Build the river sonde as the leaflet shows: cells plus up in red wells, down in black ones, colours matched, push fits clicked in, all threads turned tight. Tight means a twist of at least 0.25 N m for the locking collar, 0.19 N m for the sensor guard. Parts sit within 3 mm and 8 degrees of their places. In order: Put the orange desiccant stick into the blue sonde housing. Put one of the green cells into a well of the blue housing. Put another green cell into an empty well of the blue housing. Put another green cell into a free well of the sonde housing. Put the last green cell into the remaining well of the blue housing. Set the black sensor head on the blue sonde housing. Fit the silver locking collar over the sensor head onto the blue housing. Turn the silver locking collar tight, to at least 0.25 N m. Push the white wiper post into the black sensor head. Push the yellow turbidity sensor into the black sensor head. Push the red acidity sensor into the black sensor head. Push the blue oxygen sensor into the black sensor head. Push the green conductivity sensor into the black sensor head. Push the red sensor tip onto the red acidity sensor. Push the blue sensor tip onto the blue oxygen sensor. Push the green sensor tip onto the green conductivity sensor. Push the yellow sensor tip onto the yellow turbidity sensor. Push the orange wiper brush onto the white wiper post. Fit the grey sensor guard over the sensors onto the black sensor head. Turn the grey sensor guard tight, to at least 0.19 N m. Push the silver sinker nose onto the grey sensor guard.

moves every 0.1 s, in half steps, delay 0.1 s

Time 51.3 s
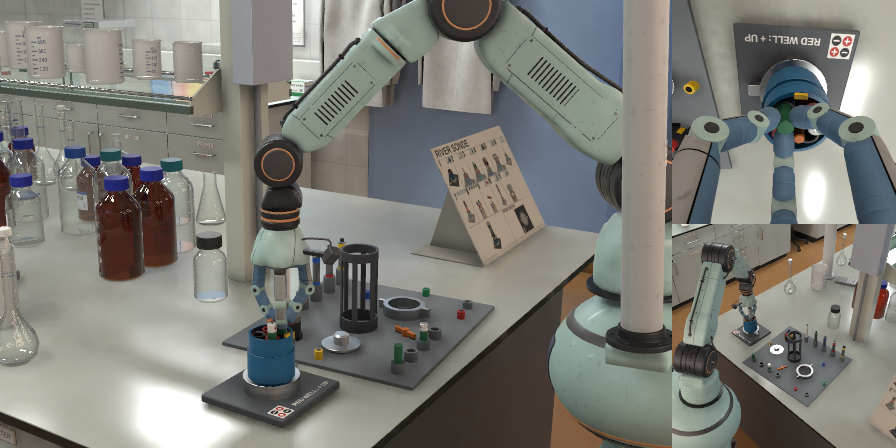C516 R477626566500600499415500448009t500488646i512507646m490506646e543508569

Rt500507497i490494495m509496496
Rt500502499i497498499m503499499
Rt500499500i501501500m499500500
Rt500497500i503502500m497501500
Rt500497500m497502500
hold
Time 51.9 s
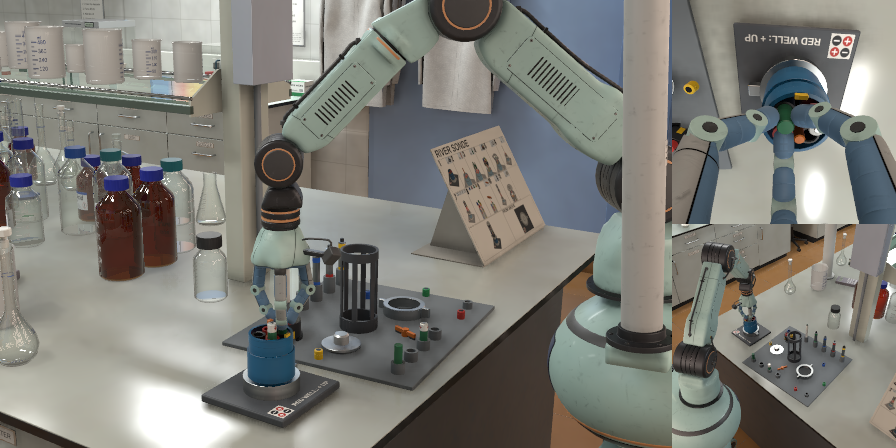C516 R477626566500600499415500448013t500486646i514508646m488507646e543507569

Rt500498500m498501500
Rt500498500m498501500
Rt500498500
Ri501500500
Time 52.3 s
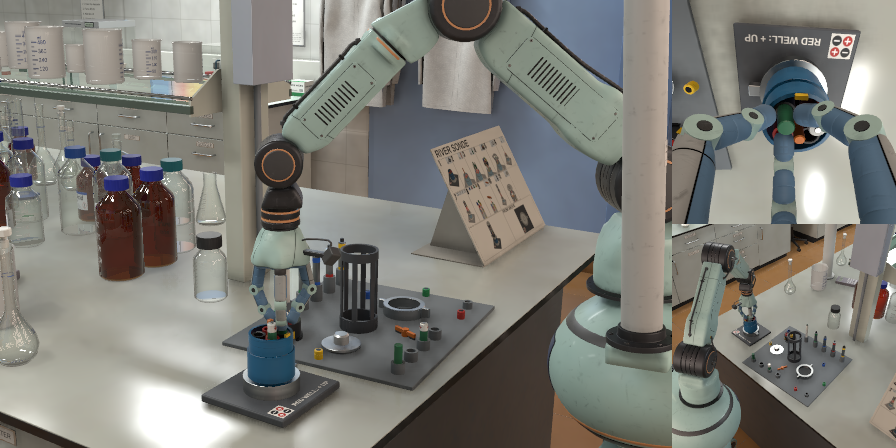C516 R477626566500600499415500448018t500483646i515509646m485508646e543508569

R502500501t500499501
R502498501
R501494502
R501482502
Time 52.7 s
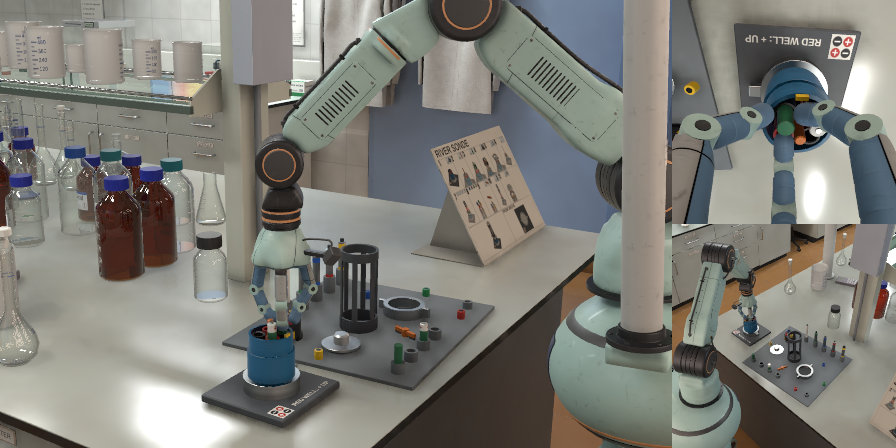C516 R477626566500600499415500448020t500482647i516509646m484509646e543507569

R500472500
R500478500
hold
R500500500
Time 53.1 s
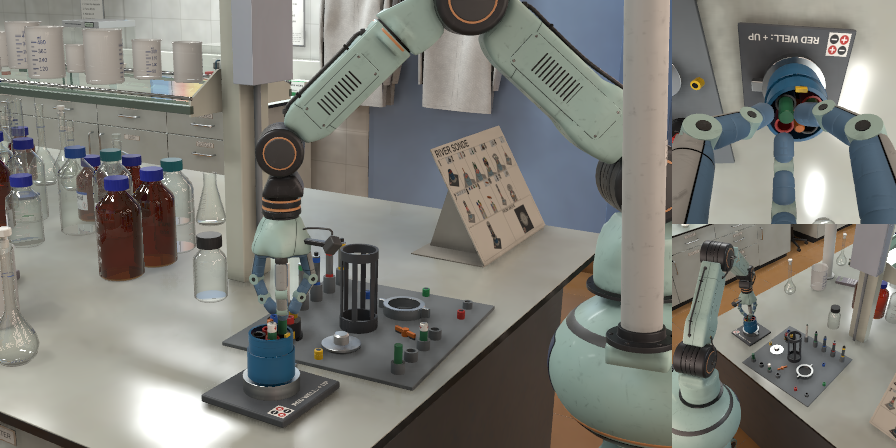C516 R478622567500600499415499448020t500482647i516509646m484509646e545505569

hold
R500496500
R503484503
R512472509
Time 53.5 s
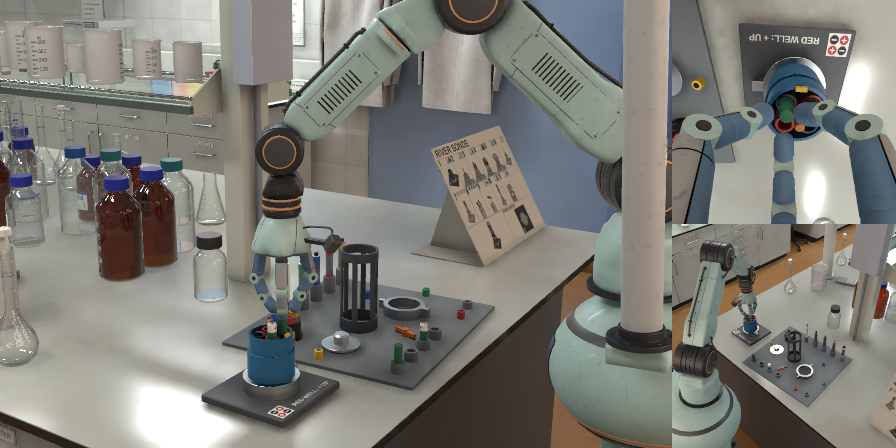C516 R478621567500600499415500448020t500482647i516509646m484509646e545505569

R535470524500504500500
R560476540500508500500t500498500i501501501m498501501
R575488553500510500500
R584500559501510498500i501501500
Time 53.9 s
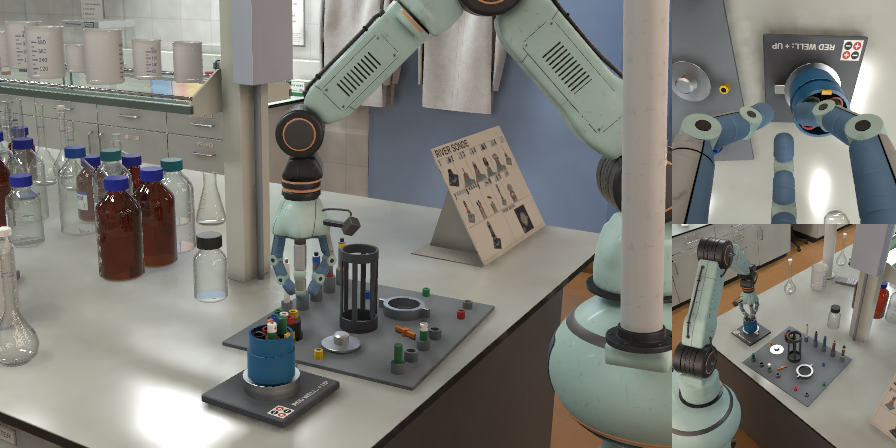C516 R487615573499600499413499451022t500481647i517509647m484509646e552499571

R588512560501510498500
R588518560501510498500
R586522558501510498500
R586524560502512499500
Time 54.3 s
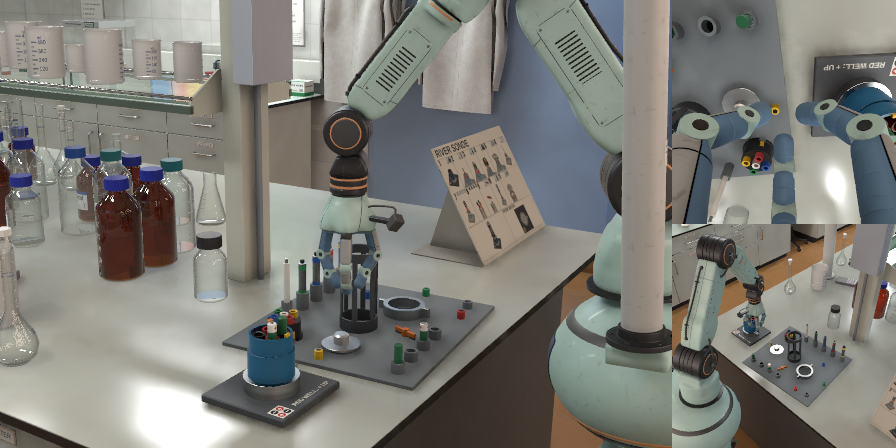C516 R505618586500600499409499458024t500480647i517510646m483510647e562492577

R586528560502512499500
R580530556501510498500
R579534554501510498500
R576540551502510501500
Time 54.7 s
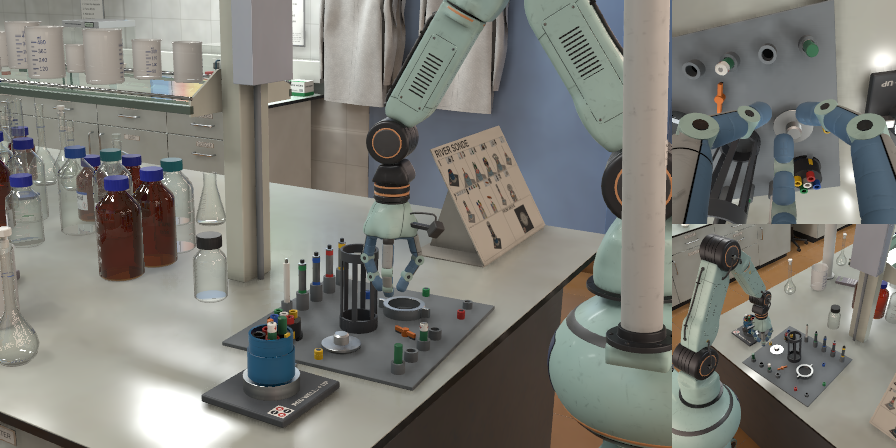C516 R523625599500600499406500466024t500480647i517510646m483510647e568490583

R565548544502508501500
R552554536501506498500
R531546523
R516536510
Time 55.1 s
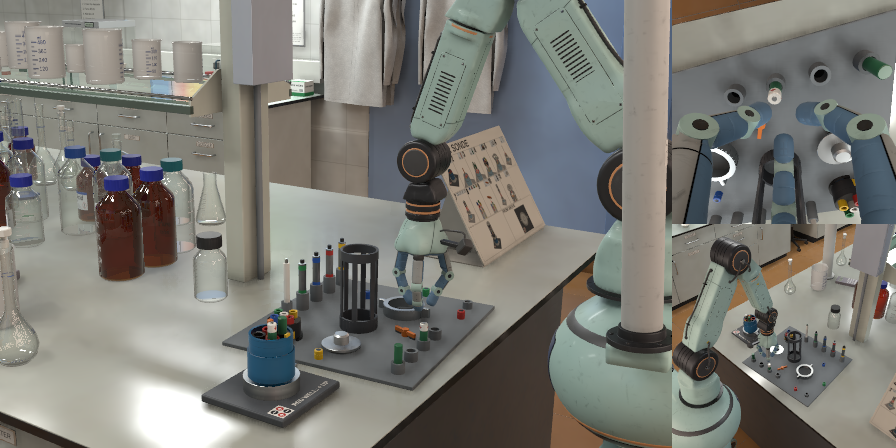C516 R536635608500600499404500471024t500480647i517510646m483510647e567492591

R504518501
hold
R500500500
hold
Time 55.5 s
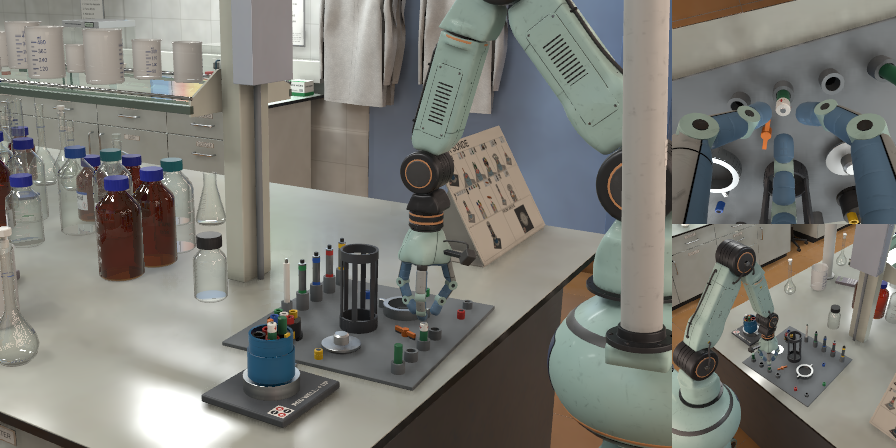C516 R537639609500600500404500471024t500480647i517510646m483510647e564495594

R500502500
R500516500
R499530502502502501500
R499532502
R500524500
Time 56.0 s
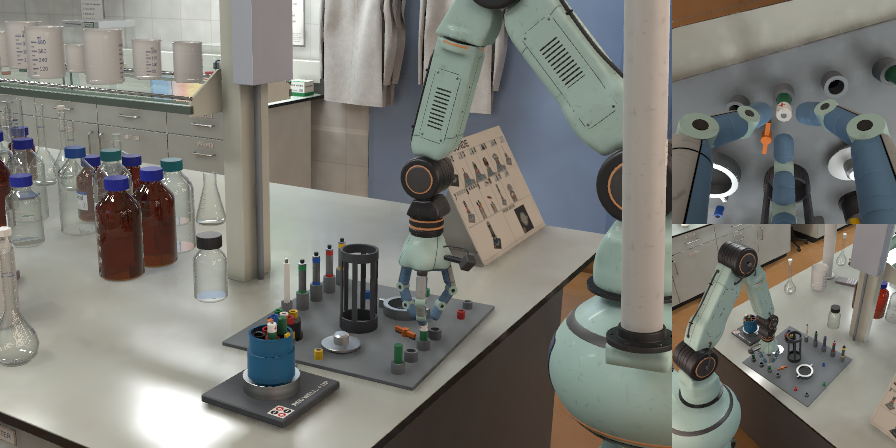C516 R537642609500600500404500471024t500480647i517510646m483510647e561498595

R502514499
R500504500
hold
Rt500506499i496498500m505497499
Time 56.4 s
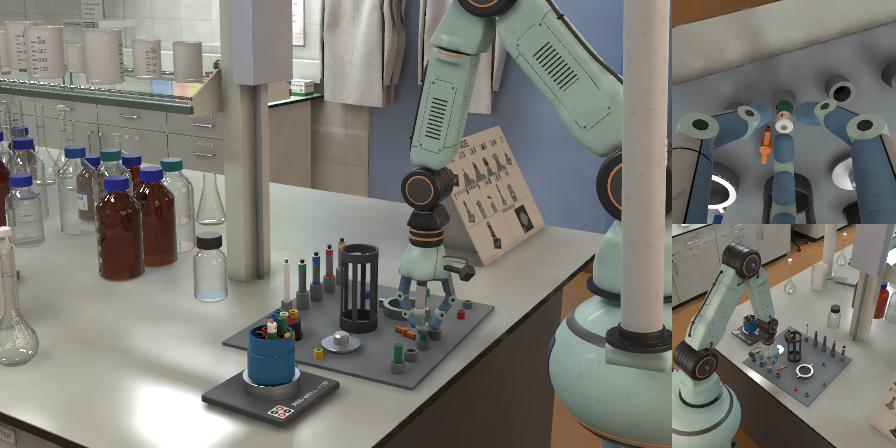C516 R537645609500600501404500472024t500480647i517510646m483510647e559500596

hold
Rt500505500i496498500m505497500
Rt500504500i496498500m504498500
Rt500504500i496498500m504498500
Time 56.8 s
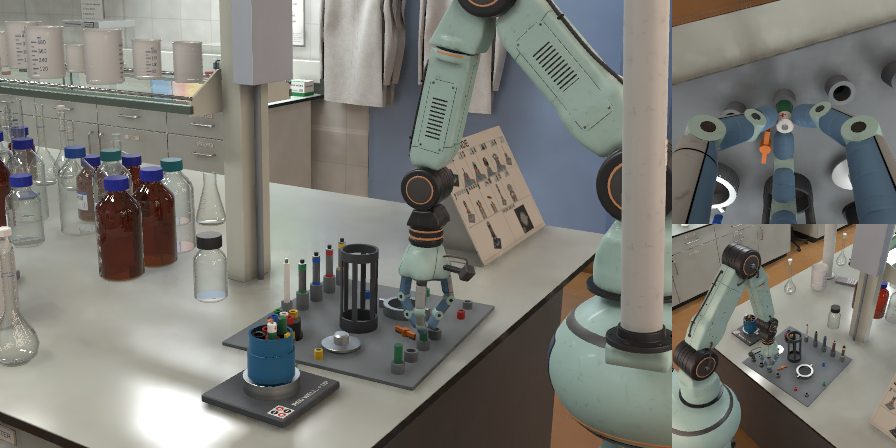C516 R537645609500600501404500472014t500486646i514508646m487507647e559500596

Rt500503500i496497500m505498500
Rt500503499i496498498m504498498
Rt500507496i491495494m509495494
Rt500511494i486492491m513492491
hold
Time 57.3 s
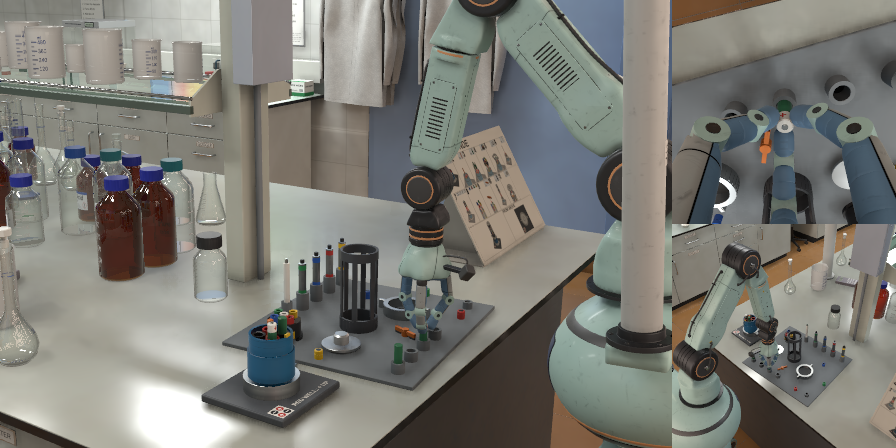C516 R537645609500600501404500472010t500487647i512507647m489506647e559500596

R500498500
R500486500
R500470500
R498454499
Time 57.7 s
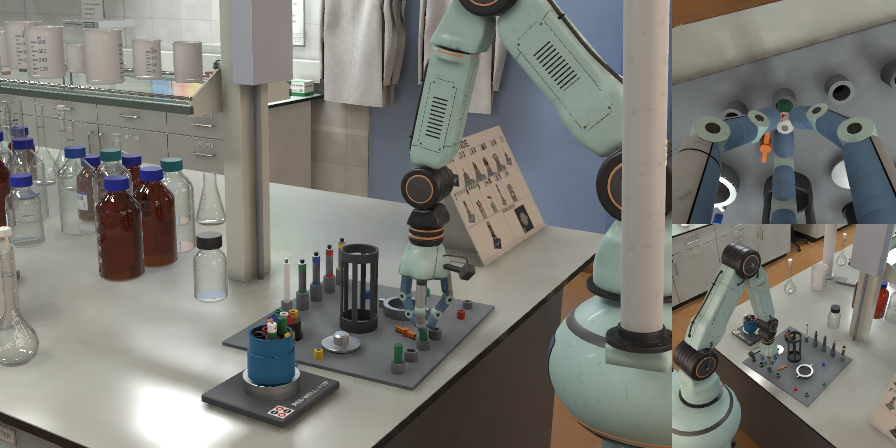C516 R537644609500600501404500472009t500488646i511507646m490506646e560499596

R495444497
R476436488498502499500
R455436474498506499500
R437442463500508500500
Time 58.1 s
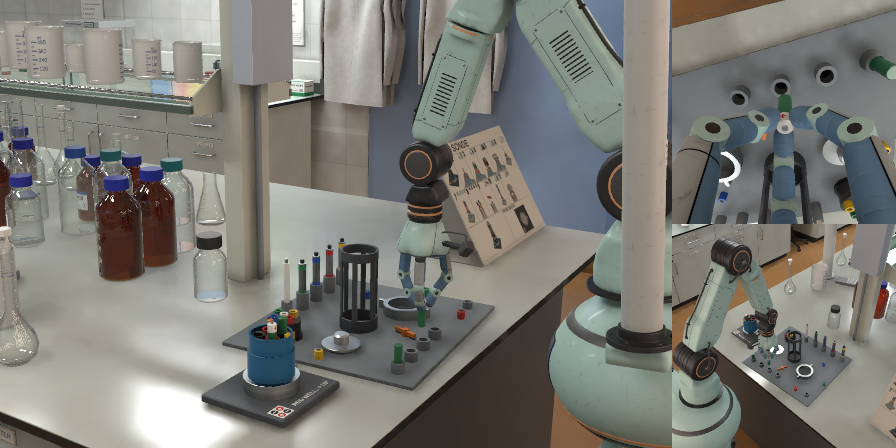C516 R535633608500600500404500472009t500488646i511507646m490506646e568492590

R428452458500508500500
R420460456500508500500
R417464454500508500500
R416470451500510500500
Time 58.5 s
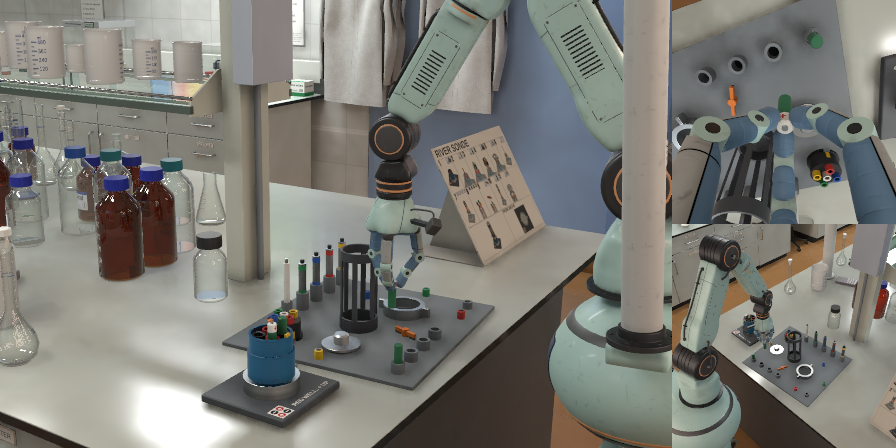C516 R520621599500600501402500478009t500488646i511507646m490506646e569489582

R416474451498510499500
R414474451498510499500
R414474451500510500500
R414478451499510502500
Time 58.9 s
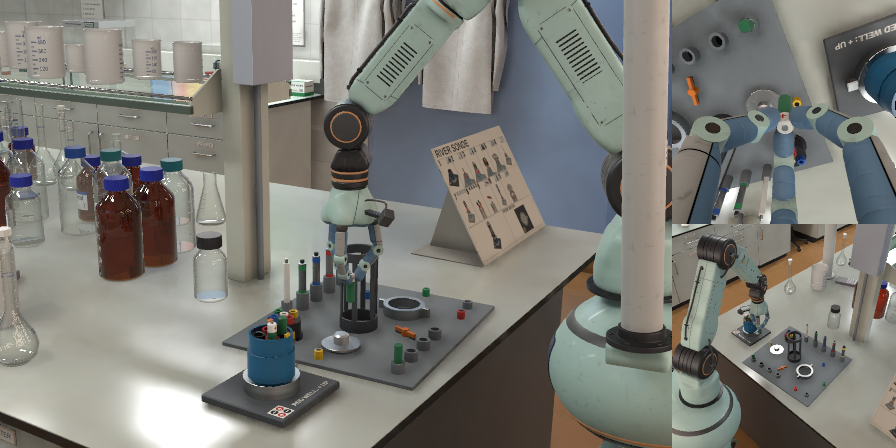C516 R502615588501600501401501486009t500488646i511507646m490506646e562492577

R414482451499508502500
R418488452500508500500
R420496452500510500500
R430514459499508502500
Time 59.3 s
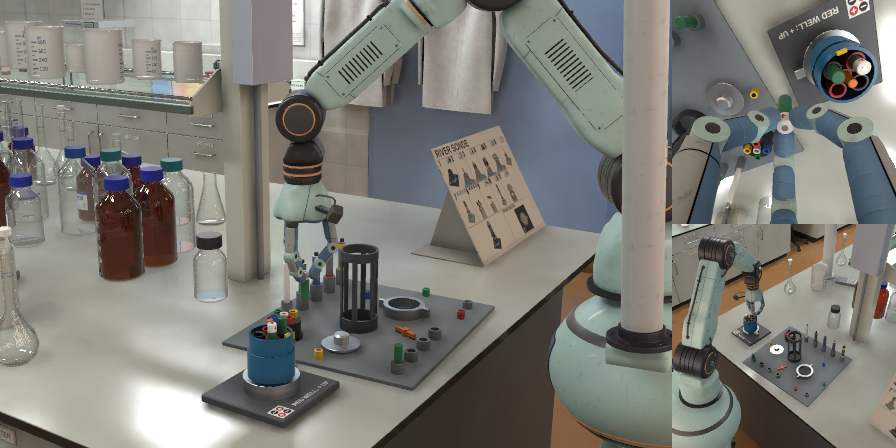C516 R484611577501600501400502492009t500488646i511507646m490506646e553498573

R443530466499506502500
R468534481
R487530495
R498518499
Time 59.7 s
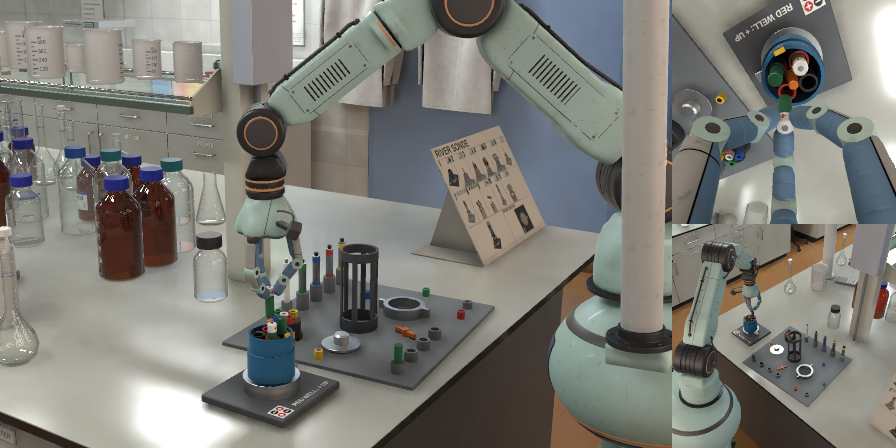C516 R472615570502600501400502497009t500488646i511507646m490506646e544507569

hold
hold
hold
R501504502
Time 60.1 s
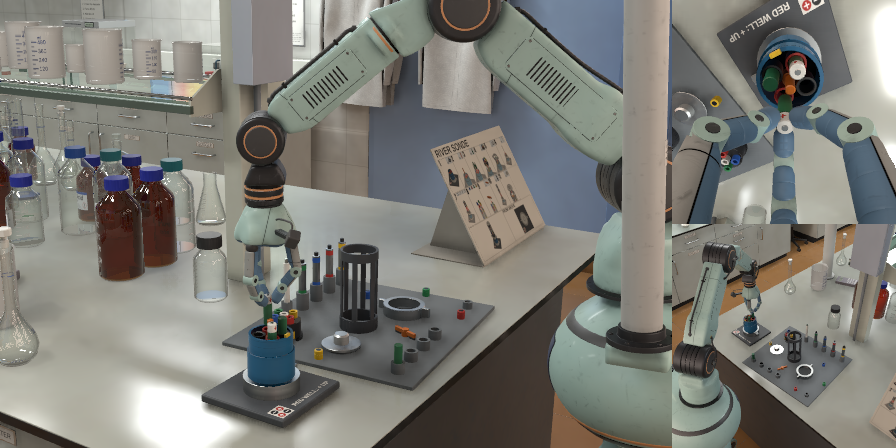C516 R471618569501600501400501497009t500488646i511507646m490506646e543508569

R501508502501500498500
R500514500
R500518500
R500522500
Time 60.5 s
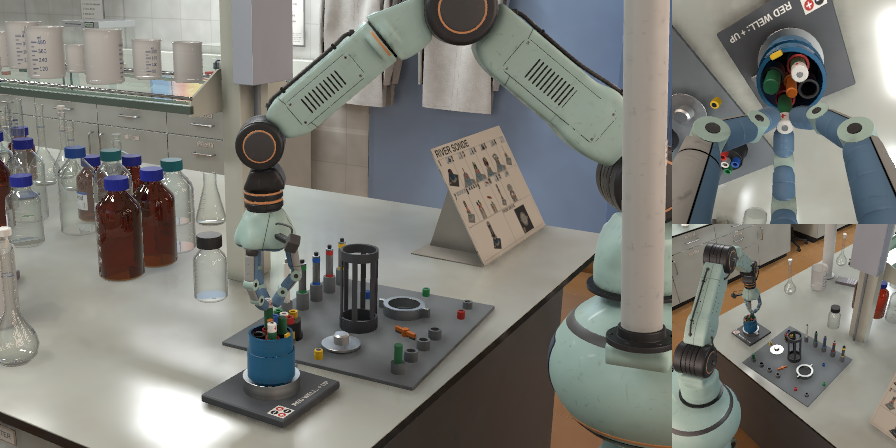C516 R471620570502600501400502497009t500488646i511507646m490506646e542509569

R500524500
R500524500
R500520500
R500510500
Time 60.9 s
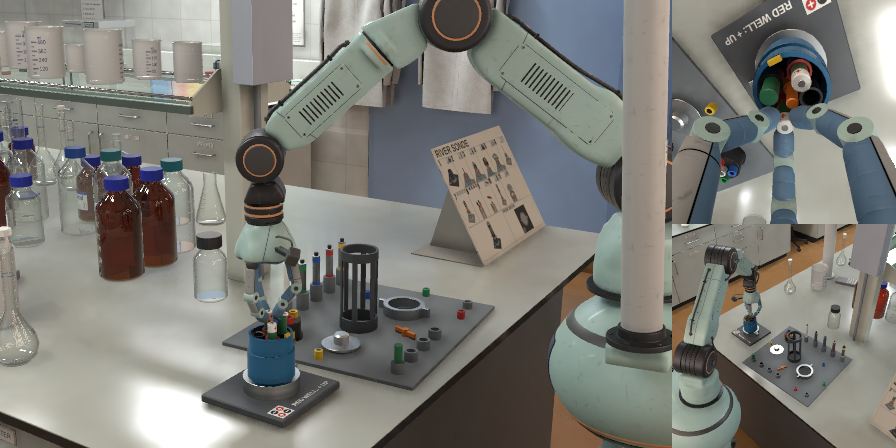C516 R471625570502600501400502497009t500488646i511507646m490506646e540511570

hold
hold
R500500500t500507496i491494495m509495495
Rt500503499i497498499m503498499
Rt500499500i501501500m499501500
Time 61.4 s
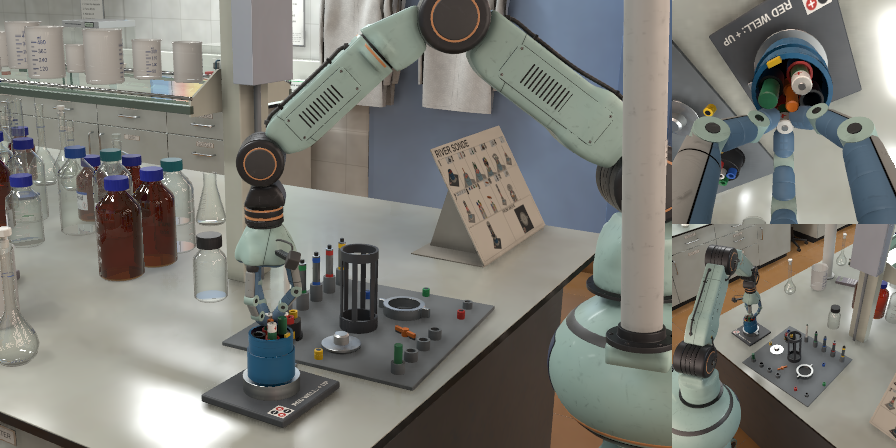C516 R471626570502600501400502497009t500488646i512507646m490506646e540512570

Rt500497500i503502500m497502500
Rt500495500i504502500m496502500
hold
Ri501501500m497501500
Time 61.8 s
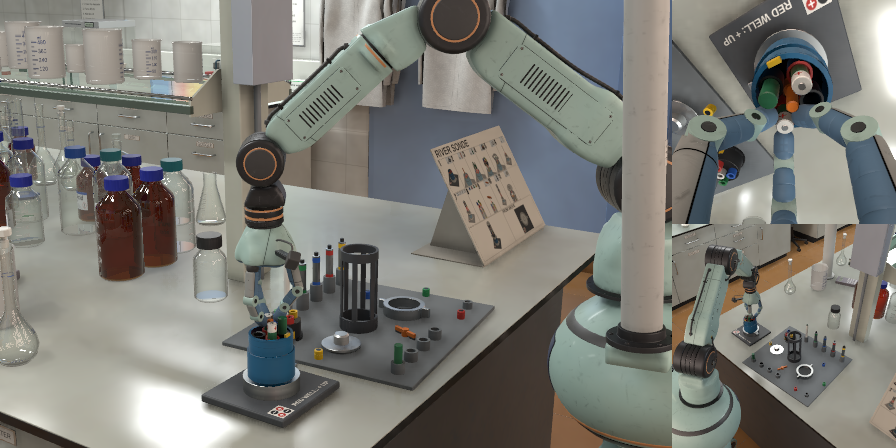C516 R471626570502600501400502497015t500485646i514508646m487507646e540512570

Ri501500500m498501500
R500498500t500499500
R500484500
R502468501500502500500
R514454504500504500500
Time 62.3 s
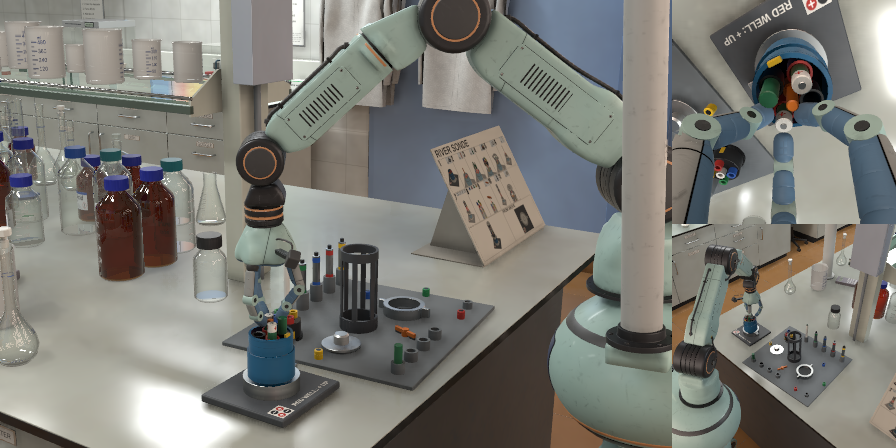C516 R471625570502600501400502497021t500482647i516509647m484509647e540511570

R531452508500506500500t500499500i501501500m499501500
R560466516500512500500
R585490522500516500500t500499500
R598508528500520500500
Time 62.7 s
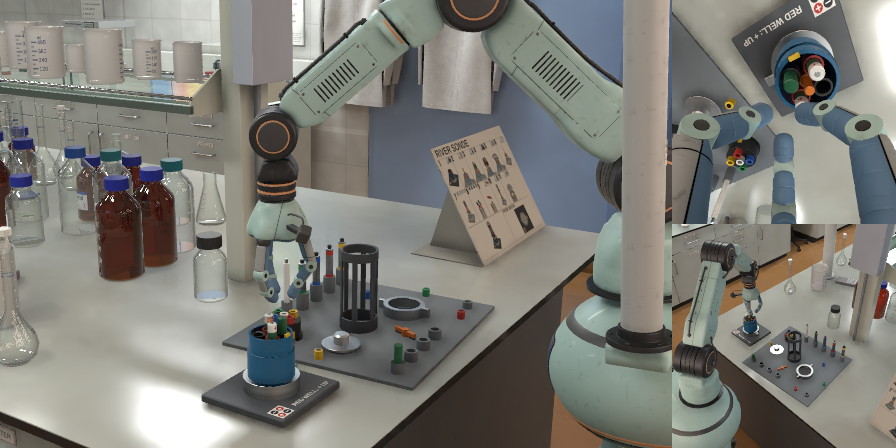C516 R478616572501600501400501502023t500481647i517510647m483509647e548503570

R602520529500522500500
R603530527500520500500
R599534526500520500500
R592540526500520500500
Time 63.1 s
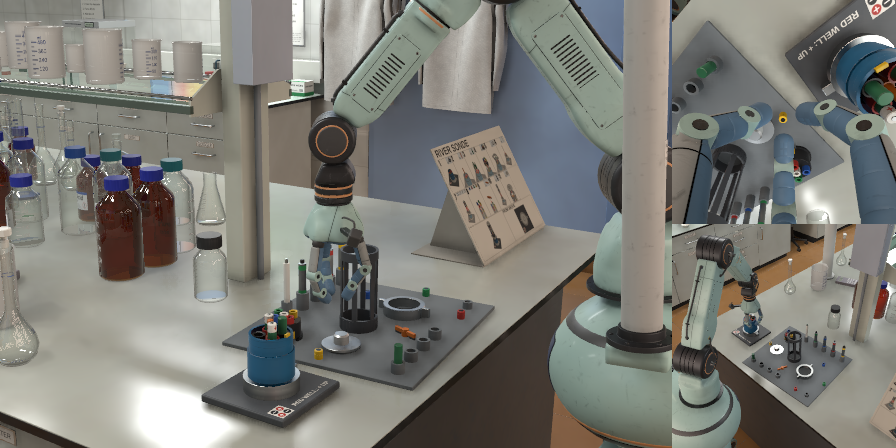C516 R500620578500600501402500518023t500480647i517510647m483510647e559494574

R589546525500518500500
R575556520500514500500
R560560516500512500500
R537552510
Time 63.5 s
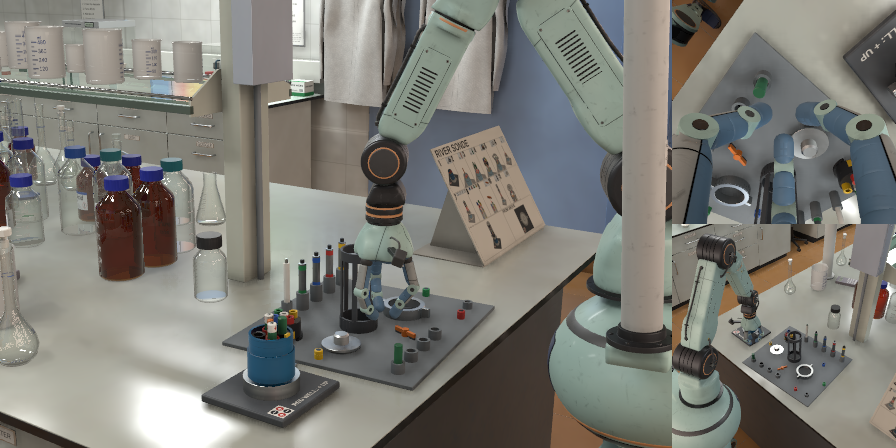C516 R519630583500600500405500531024t500480647i517510647m483510647e562492577

R515536504501504498500
R506520502
R502506501500500500500
R500500500
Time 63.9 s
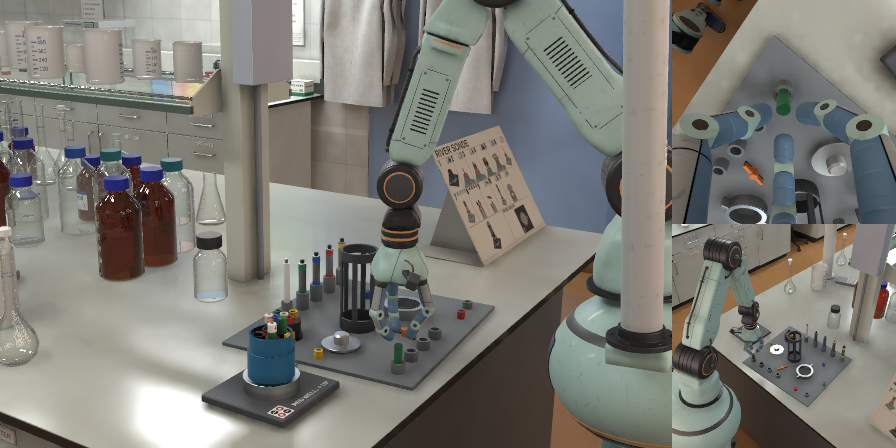C516 R524639585500600500406500534024t500480647i517510647m483510647e557496580

hold
R500502500
R500514500
R500526500
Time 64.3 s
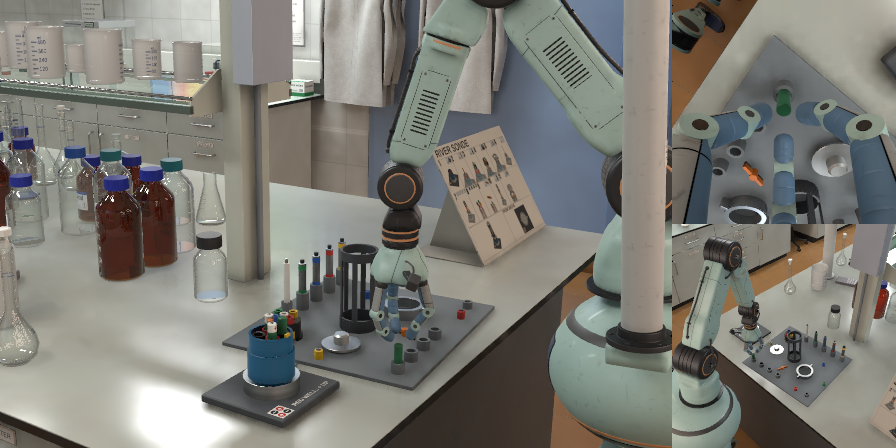C516 R524639585500600500406500534024t500480647i517510647m483510647e557496580

R500528500
R500522500
R500512500
hold
